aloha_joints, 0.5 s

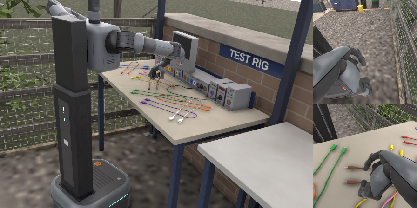R joints 71 39 -84 59 -61 88 106, 498 -96 895, -33 -35 -88, -38 90 -22, 13, tips 17 26 108, 26 67 109, 6 44 75, -13 40 66. L joints 55 110 -75 120 -84 102 44, 280 440 989, 5 47 -88, 97 19 15, 19, tips 17 -22 108, 26 -70 109, 6 -44 75, -13 -40 67. Torso joints 677. Base. Camera -948 -1326 1568, 70 59 -41, 67 -74 7
[0.959, 1.928, -1.308, 2.089, -1.466, 1.775, 0.772, 0.19, 0.017, -0.022, 0.108, 0.026, -0.070, 0.109, 0.006, -0.044, 0.075, -0.013, -0.040, 0.067, 1.237, 0.676, -1.470, 1.025, -1.063, 1.531, 1.851, 0.14, 0.017, 0.026, 0.108, 0.026, 0.067, 0.109, 0.006, 0.044, 0.075, -0.013, 0.040, 0.066, 0.677, 0.000, 0.000, 0.000]

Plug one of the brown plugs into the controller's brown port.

[0.959, 1.928, -1.308, 2.088, -1.466, 1.775, 0.772, 0.19, 0.018, -0.022, 0.108, 0.027, -0.070, 0.109, 0.006, -0.043, 0.075, -0.013, -0.040, 0.067, 1.221, 0.660, -1.475, 1.001, -1.074, 1.503, 1.830, 0.14, 0.017, 0.026, 0.107, 0.026, 0.066, 0.109, 0.006, 0.044, 0.075, -0.013, 0.040, 0.066, 0.677, 0.000, 0.000, -0.001]
